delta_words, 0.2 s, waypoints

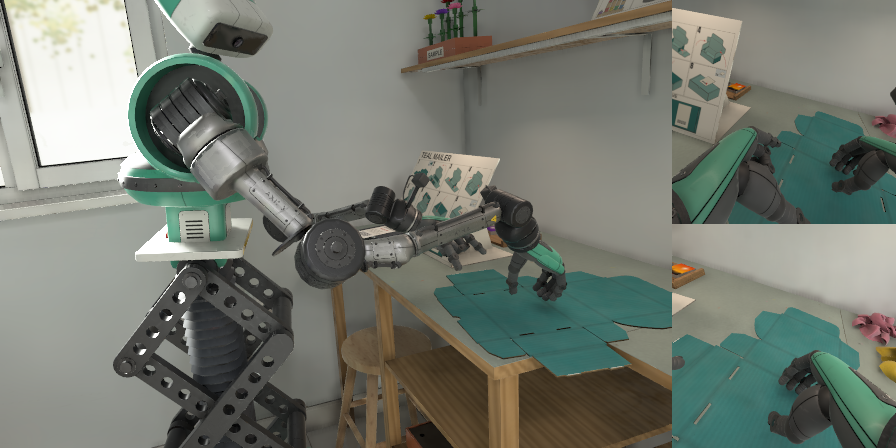R 345 378 916, -17 93 33, 98 12 18, 38, tips 15 21 124, 21 74 125, 4 75 125, -12 75 121, -28 77 109. L 256 331 994, 54 71 -46, -65 0 -76, 72, tips 15 12 123, 15 -106 124, 6 -44 75, -10 -40 66, -21 -39 60. Base. Camera 422, -2 23 97, 100 9 0

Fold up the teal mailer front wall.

R right 38 down 2 away 10 tipright 1 open 1t500498500i500500500m500501500r500500500l500500500 L right 0 tipaway 0 close 1t500500500i500500500m500500501r500500500l500500500 B500500500
